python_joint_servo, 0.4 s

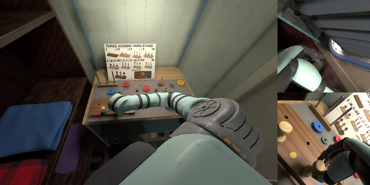R joints 35 36 -52 125 64 -140 141, 397 -141 914, 0 0 -100, 91 -40 0, 19, tips 13 23 104, 18 55 105, 3 53 105. L joints -16 14 -32 42 -36 3 38, 39 247 466, -25 13 -96, -85 44 28, 81, tips 13 10 103, 18 -89 104, 3 -90 105. Torso joints 311. Base. Head -36 48. Camera 86 -45 1435, 50 -39 -77, -58 -81 4
right.servo_j([0.611, 0.623, -0.901, 2.178, 1.123, -2.449, 2.455])
right.gripper.move(0.019)
right.move_thumb(0.013, 0.023, 0.104)
right.move_index(0.018, 0.055, 0.105)
right.move_middle(0.003, 0.053, 0.105)
left.servo_j([-0.280, 0.251, -0.555, 0.738, -0.629, 0.053, 0.657])
left.gripper.move(0.081)
left.move_thumb(0.013, 0.010, 0.103)
left.move_index(0.018, -0.089, 0.104)
left.move_middle(0.003, -0.090, 0.105)
torso.move(0.311)
base.move(0.000, 0.000, 0.000)
head.move(-0.621, 0.836)

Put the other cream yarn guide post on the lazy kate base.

right.servo_j([0.619, 0.636, -0.909, 2.186, 1.114, -2.414, 2.416])
right.gripper.move(0.024)
right.move_thumb(0.013, 0.020, 0.104)
right.move_index(0.019, 0.058, 0.105)
right.move_middle(0.003, 0.055, 0.105)
